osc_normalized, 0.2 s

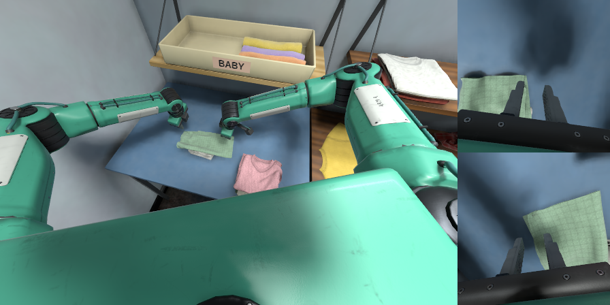R 581 -99 70, 29 -1 -96, -83 49 -26, 32. L 688 127 66, 26 2 -97, 86 -47 22, 30. Base. Camera 122 -13 686, 49 -9 -87, -18 -98 0

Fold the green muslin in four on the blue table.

[-0.045, 0.126, 0.023, 0.031, -0.029, -0.205, 0.42, -0.004, 0.005, 0.004, 0.031, 0.049, -0.181, 0.45, 0.000, 0.000, 0.000]
